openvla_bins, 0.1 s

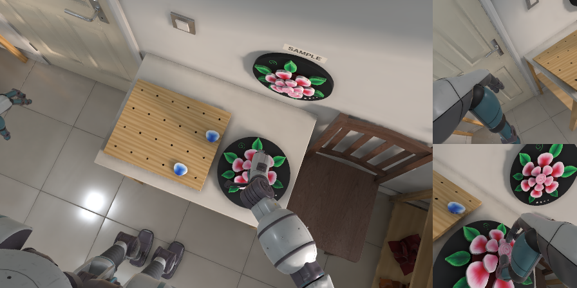R 151 97 1350, -1 22 98, 36 -91 21, 20, tips 24 30 134, 25 85 136, 9 55 78. L -706 -92 1227, 0 22 98, -36 91 -21, 119, tips 22 14 152, 30 -130 154, 6 -130 154. Base. Camera 1412, 0 -23 -97

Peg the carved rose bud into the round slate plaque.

128 129 129 128 127 129 11 128 128 128 128 128 128 128 128 128 128 128 128 128 128 128 255 128 128 128 128 128 128 128 128 128 128 128 128
